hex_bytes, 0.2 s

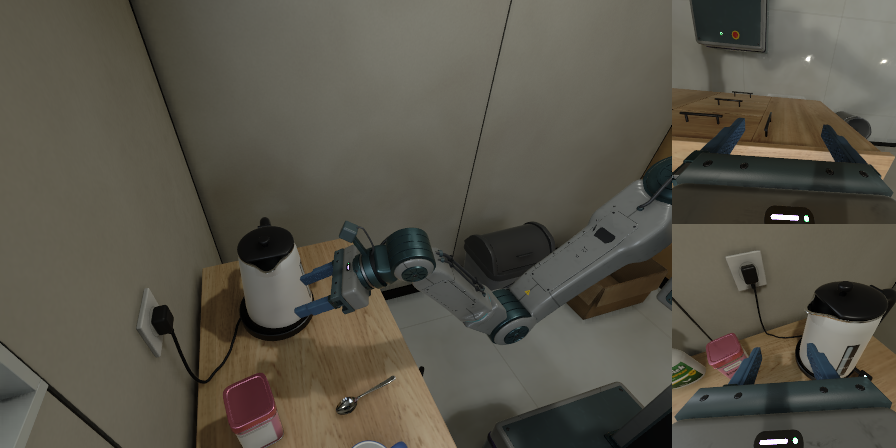R -79 501 418, -87 50 5, 6 0 100, 64. L 438 549 -143, 0 100 0, 27 0 -96, 110. Camera 701, -3 63 78, 100 4 0

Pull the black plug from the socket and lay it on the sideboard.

9916CC9528518A67C66A2800806802800800800000
